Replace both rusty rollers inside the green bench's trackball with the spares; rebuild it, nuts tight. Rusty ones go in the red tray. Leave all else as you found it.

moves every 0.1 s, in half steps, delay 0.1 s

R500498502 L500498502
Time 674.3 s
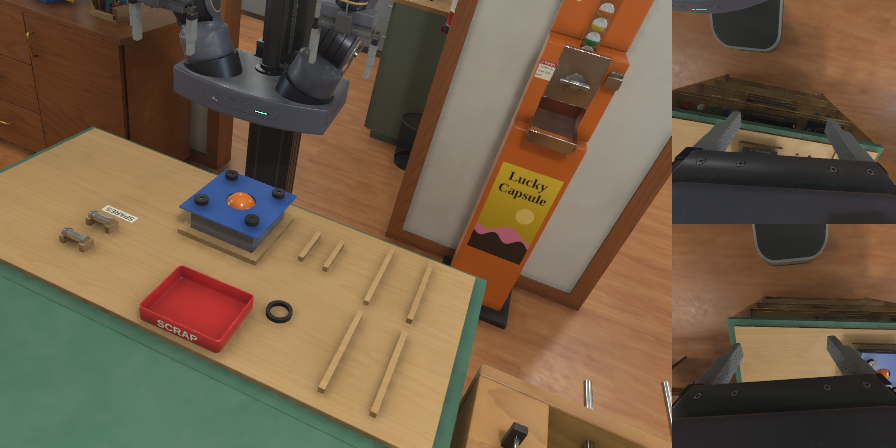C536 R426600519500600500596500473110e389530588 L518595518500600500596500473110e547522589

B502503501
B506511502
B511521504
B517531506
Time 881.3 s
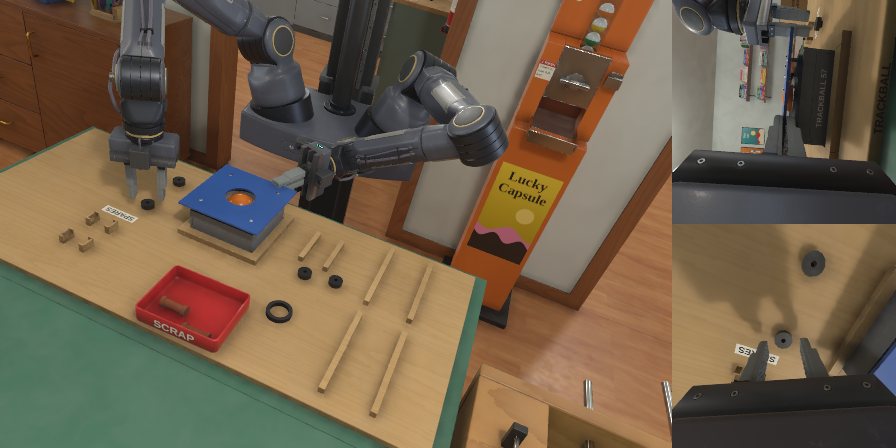C536 R435649452500600500600500506040e418557522 L493638461433500426500600500004e583594464

L502508502
L502502500
hold
L504500502
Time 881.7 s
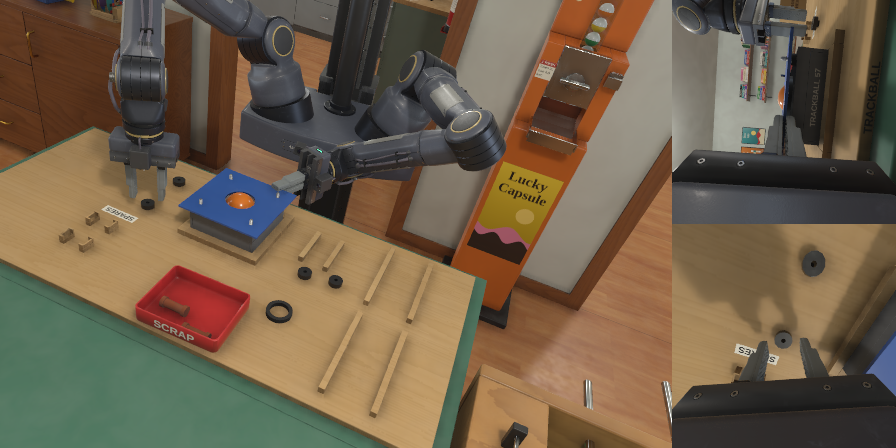C536 R435649452500600500600500506040e418557522 L493640461433500426500600500004e583596463

L504498504
L500498506
L498498506
L498498502
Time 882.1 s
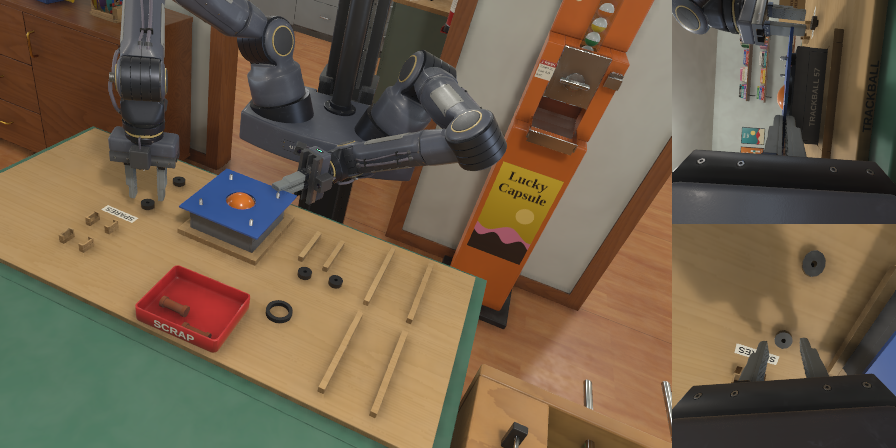C536 R435649452500600500600500506040e418557522 L494640461433500426500600500004e583596463

L498498500
L500498500
L502498502500500500520
hold
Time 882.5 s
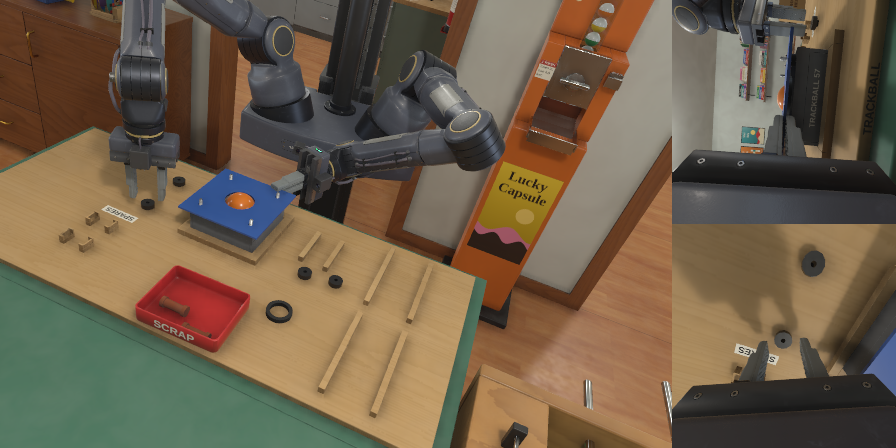C536 R435649452500600500600500506040e418557522 L493640461433500426500600500004e583597463

hold
L502500502
hold
hold
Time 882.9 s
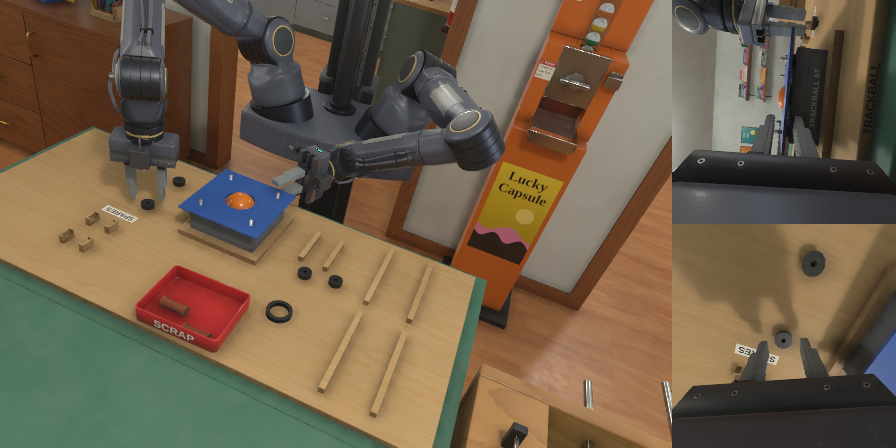C536 R435649452500600500600500506040e418557522 L493640461433500426500600500024e583597463

hold
hold
R500508504 L515498517
R500516504 L531496530
R502520504 L547490528500500496500
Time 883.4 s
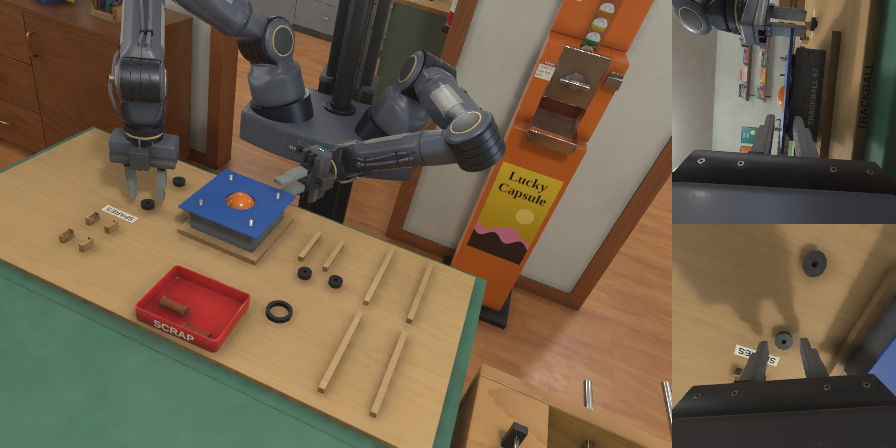C536 R435650452500600500600500506040e418558521 L495640463433500426500600500024e583597463

R502520504 L557480517499500490500
R502516502 L575464492499502480500
R502510502500502500460 L582450464499502472500
L581450448500504462500e607332597
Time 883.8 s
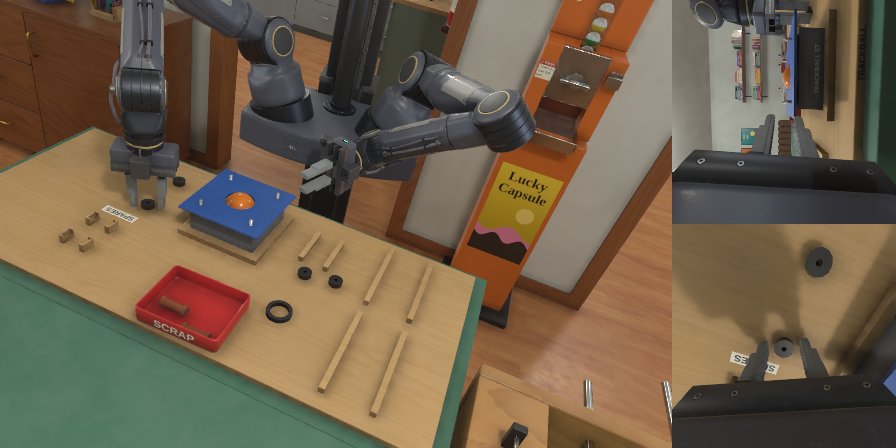C536 R435654452501600500600499505040e417560520 L509634463433508426512599500024e594586467

L573458444500506454504e598344625
L559474443501510442500e546348628
R500498500 L541490442503516434506e488366614
L525498441505522432500e458396586
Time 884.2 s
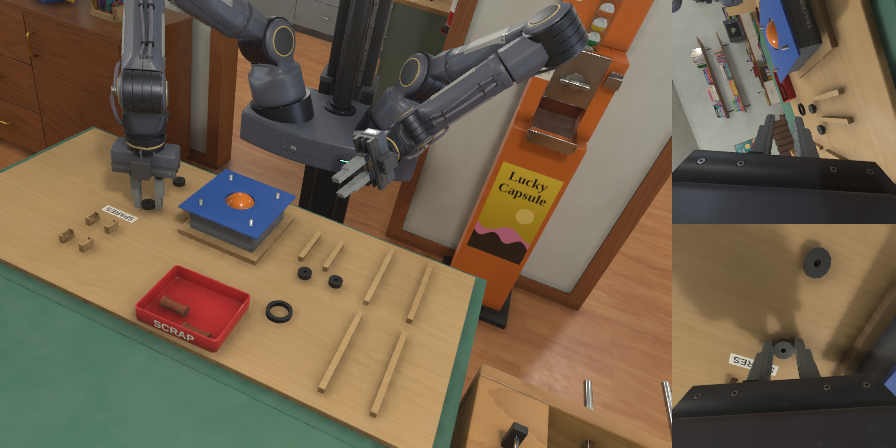C536 R435654453500600500600500505025e417560520 L524627450437534430549587498024e612551491

L517506445507524432508e437424557
L508510454509526438500e426446530
L504510460509528444500
R502490502 L502512460511532446500
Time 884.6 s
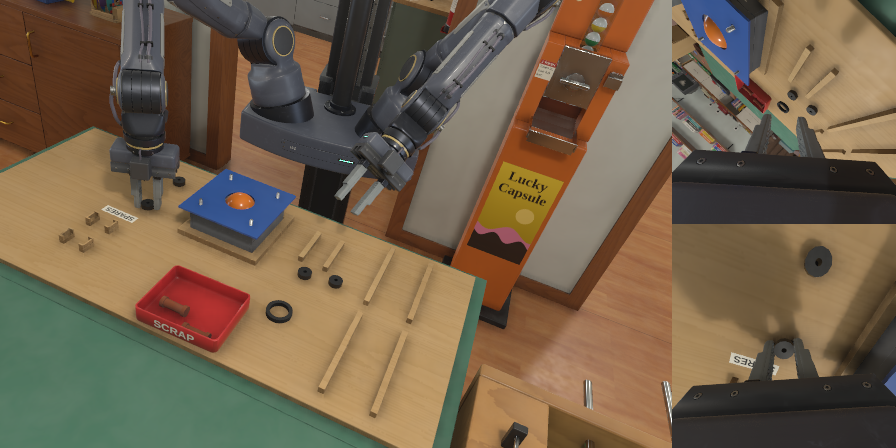C536 R435654452500600500600500505025e417560520 L527629438449565444583555489032e599533505

R502470502498498502500 L500514460515538445500
R504446500498486500500 L500516458517542445505
R510426499500466500500 L500516456519544445500
R516424497502442500500e503486510 L502520454523548449500
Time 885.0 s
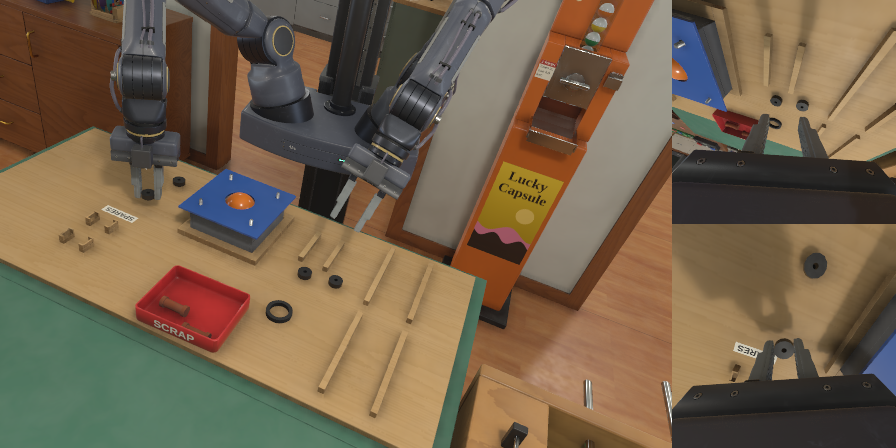C536 R435646452500600500599500513025e418557522 L527632428467588465592520466037e580530502

R524436493500420500500e500498502 L502522454526550453500
R526454491500406500500e498506496 L502532458528548457504
R528468493500400500500e499510490 L500546462526544465500
R528480493500402500500e499516486 L499554474519532477500
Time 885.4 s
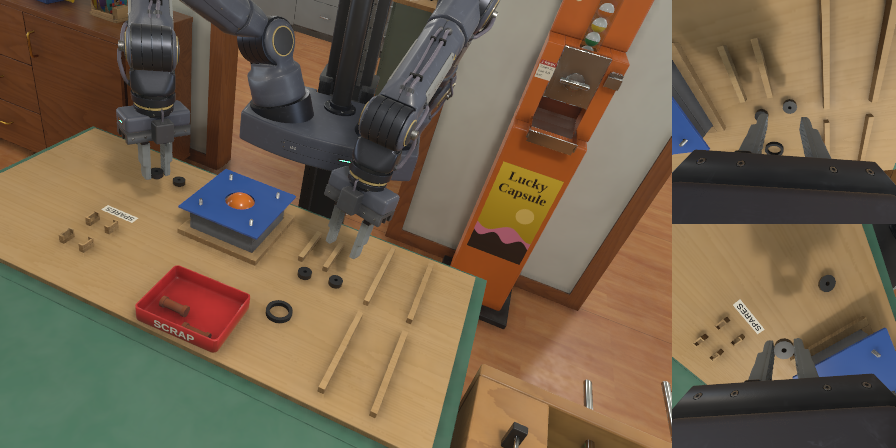C536 R440634450500600500573500568025e418555524 L526638418492599492576501435041e566543487

R528484491500400502500e499518484 L503554486511518487500
R528490493500402500500e497522482 L504538496504506496500
R528492493500402500500e497522482 L502516500
R528496491500400500500e499524480 L500502502
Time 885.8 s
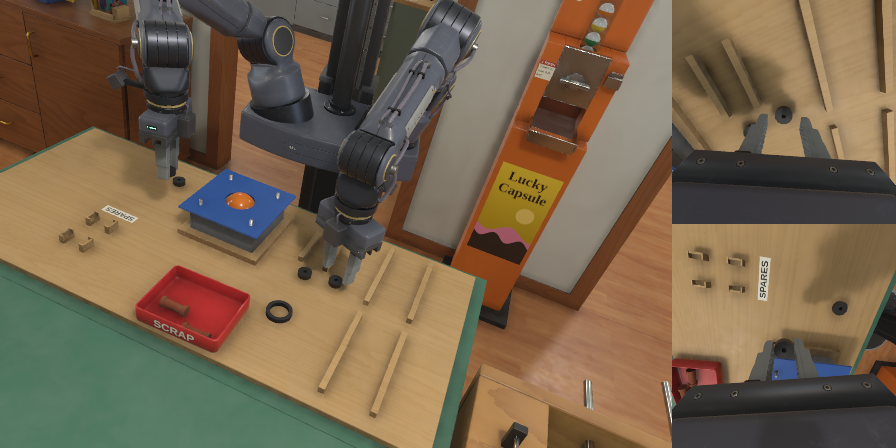C536 R446631448500600500506500600025e418558521 L526648415500600501568500426041e559555478

R528498491500402500500e501524480
R526500491498402500500e501524480 L502498502
R528500491498398500500e501524480
R528500493500402500500e503524478
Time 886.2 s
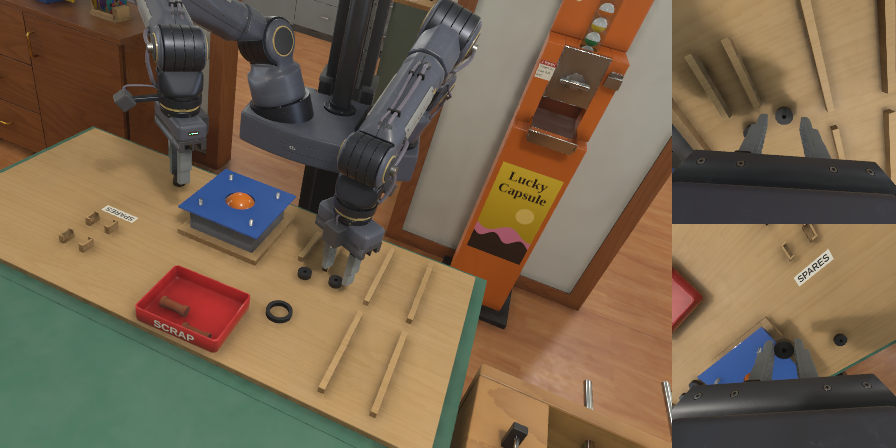C536 R452631446500600500435500576025e418563517 L526648415500600500568500427041e559555478

R526498493500402500500e505524478
R528500491500400500500e507524476
R528502491500400500500e507524478
R526502493498410500500e507522480
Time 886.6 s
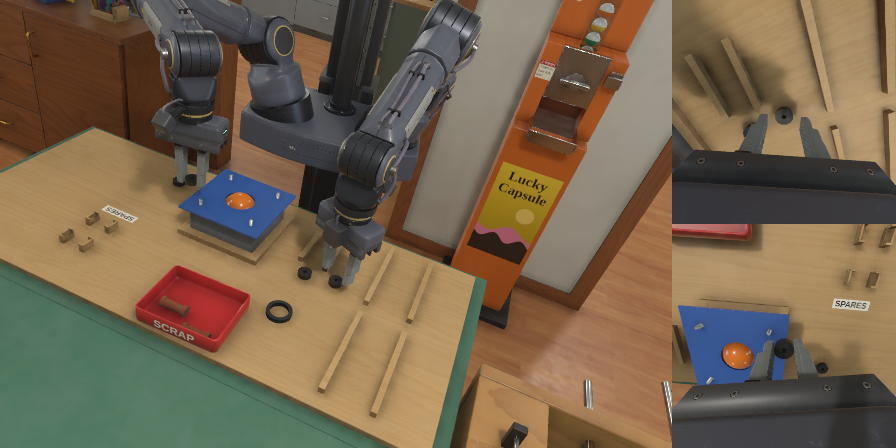C536 R458631444500600500401500511025e419568512 L526648415500600500568500427041e559555478

R518506497500436500500
R510504499500464500500
hold
R502498502500496500500
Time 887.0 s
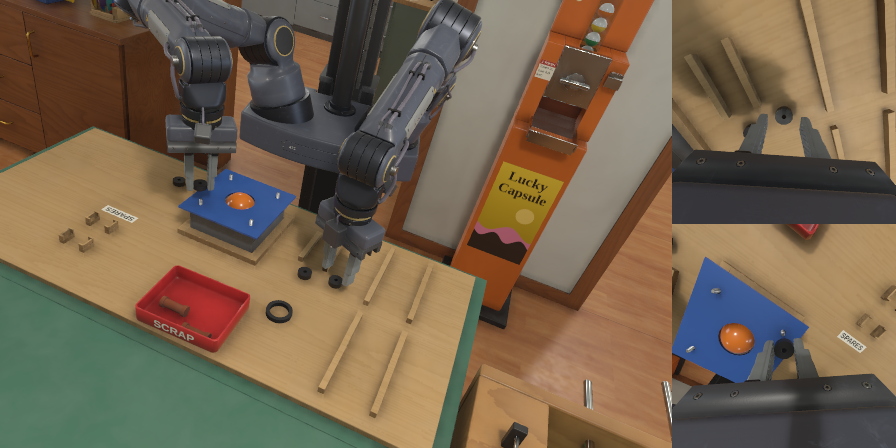C536 R461633443500600500405500470025e420571509 L526648415500600500568500427041e559555478

hold
hold
R504504496
R504510492
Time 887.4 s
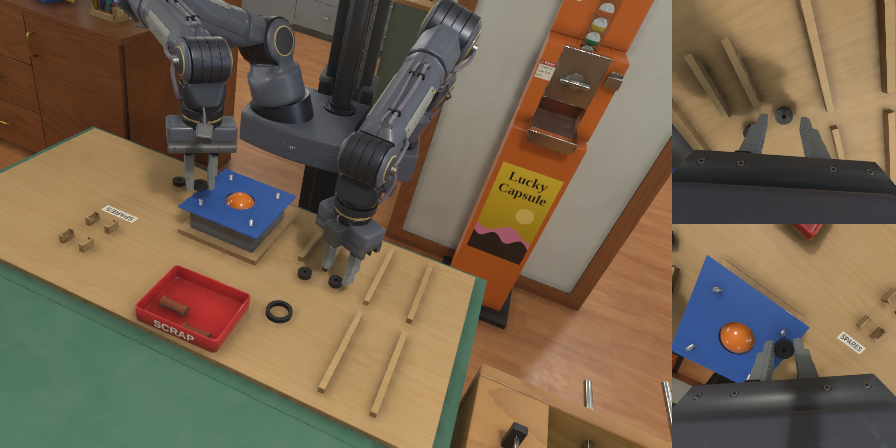C536 R461633442500600500405500469025e420571509 L526648415500600500568500427041e559555478

R504514492
R504512494
R502510498
R502510502
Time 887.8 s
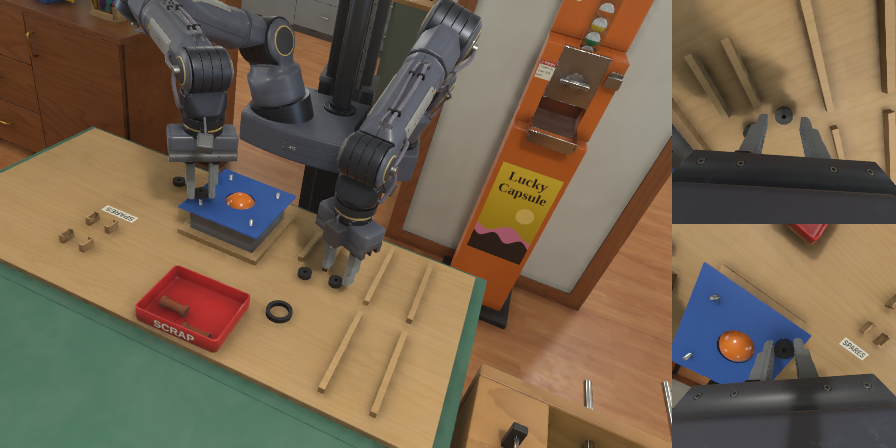C536 R462636440500600500405500469025e421573507 L526648415500600500568500427041e559555478

R500510502
R500510502
R500506502
hold
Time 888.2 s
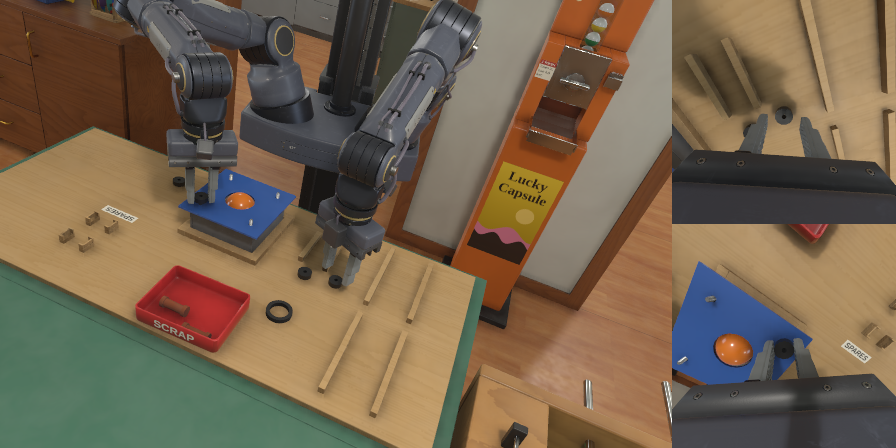C536 R462638440500600500405500469025e421574507 L526648415500600500568500427041e559555478

hold
R502500502500550500500e502500498
R502500502500598500500
R502500502500614500500
R502500502500614500500e508484500
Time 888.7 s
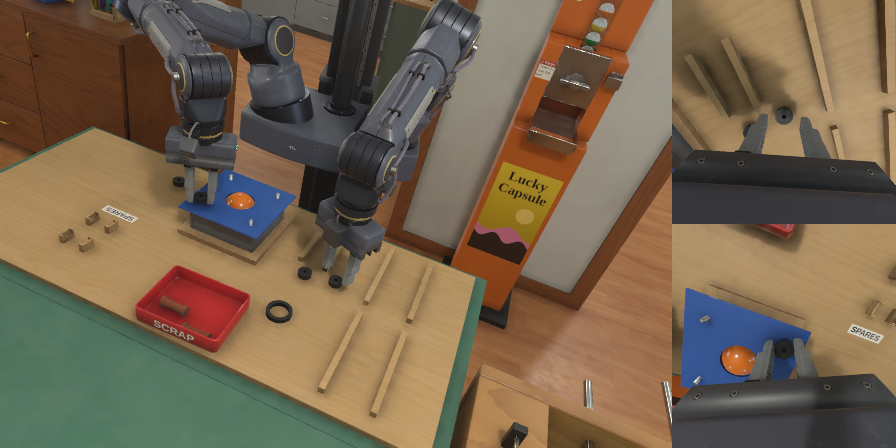C536 R462638440500600500400500505025e421573507 L526648415500600500568500427041e559555478

R502500502500616500500
R504500502500614500500e510486499
R504500502500614500500
R504500502500616500500
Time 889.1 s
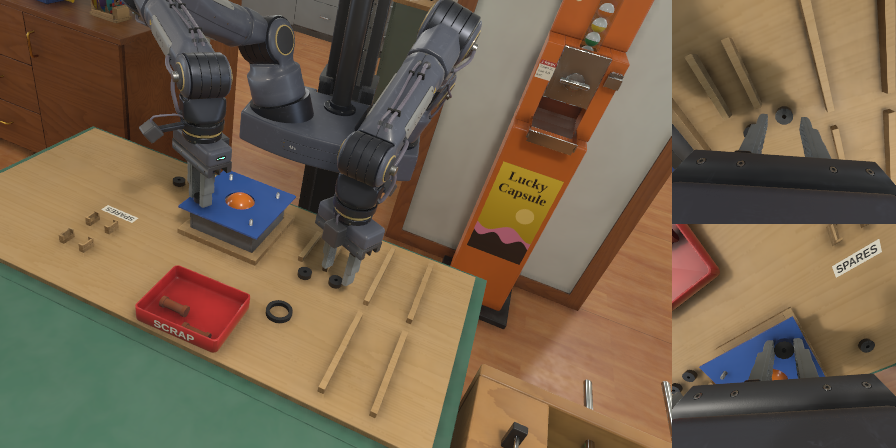C536 R462638441500600500439500579025e423568508 L526648415500600500568500427041e559555478

R504500502500614500500e512484499
R504500500500614500500
R504500500500614500500
R502500500500616500500e514484499
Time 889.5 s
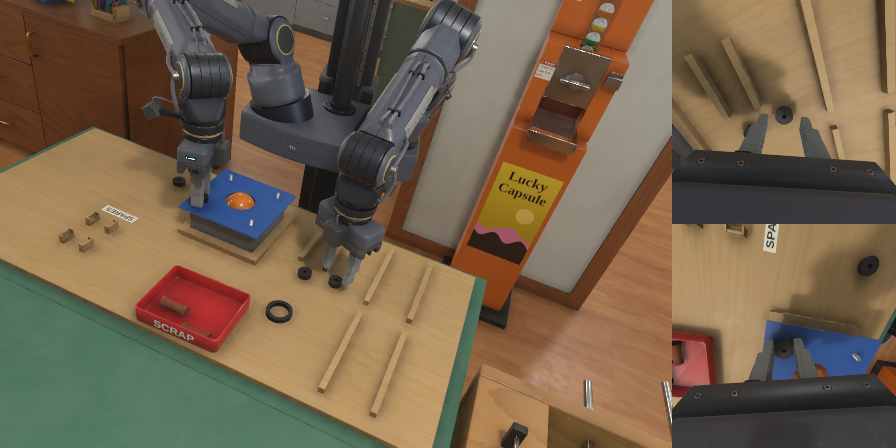C536 R462638441500600500522500598025e425564509 L526648415500600500568500427041e559555478

R502500502500614500500
R502500500500616500500
R502500500500616500500e516486499
R502500500500616500500
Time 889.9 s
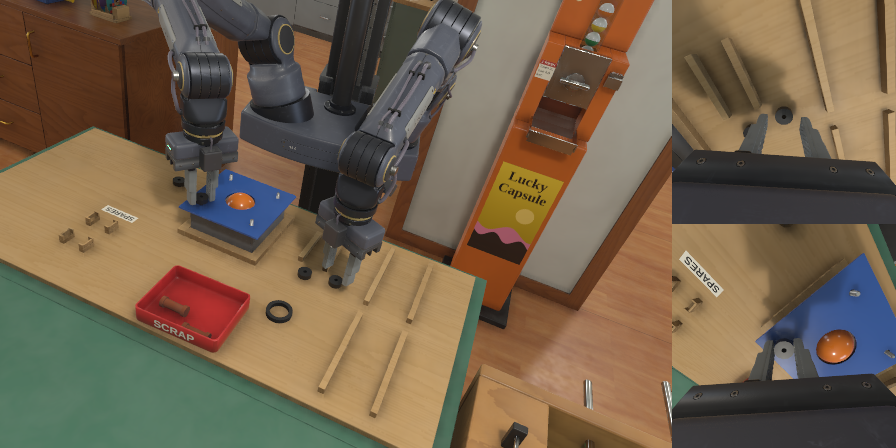C536 R462638441500600500589500546025e429559509 L526648415500600500568500427041e559555478

R500500500500614500500
R500500500500616500500
R500500500500616500500e516486499
R500500500498616500500
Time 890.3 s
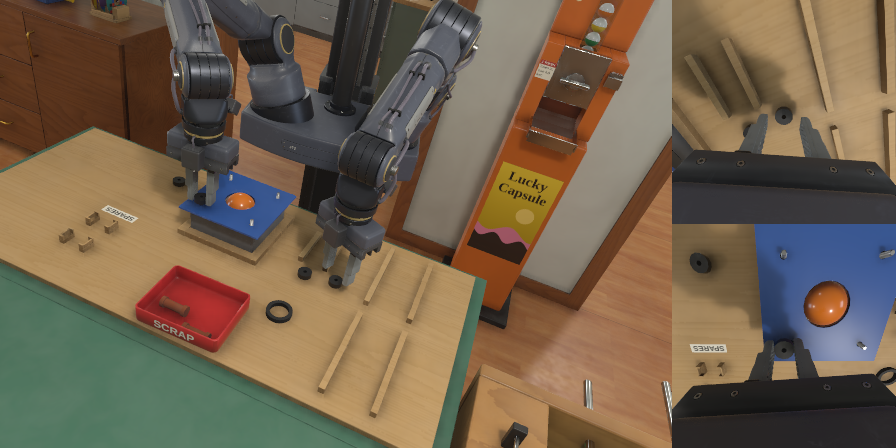C536 R462638441500600500592500461025e433554509 L526648415500600500568500427041e559555478

R500500500498616500500
R498500500500616500500e520486499
R498500500498616500500
R498500502498614500500
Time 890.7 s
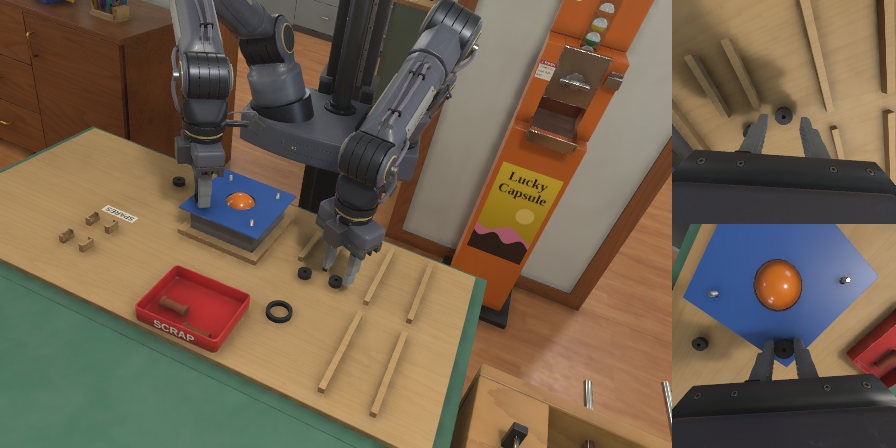C536 R462638441500600501528500404025e438551509 L526648415500600500568500427041e559555478

R498500502500616500500e522488499
R498500502500614500500
R498500502500614500500
R500500504500606500510e522490497
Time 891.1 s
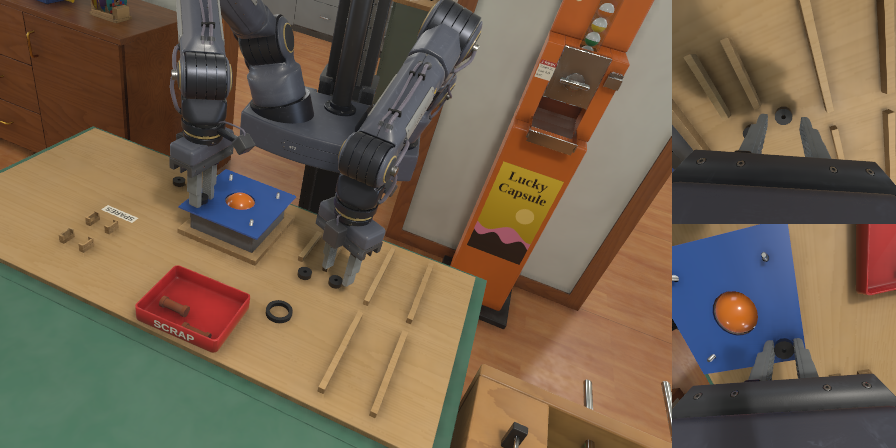C536 R462638440500600500444500417025e443547510 L526649415500600500568500427041e559555478

R500500504500566502508
hold
R500500504500502500500
hold
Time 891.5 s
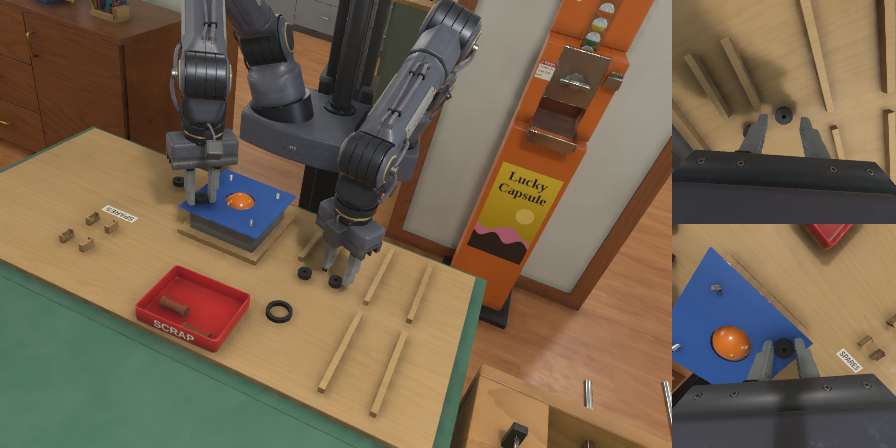C536 R462638441500600500411500455034e446545510 L526648415500600500568500427041e559555478

hold
R502498500500492500500
R502498500500452500500
R502498502500408500500
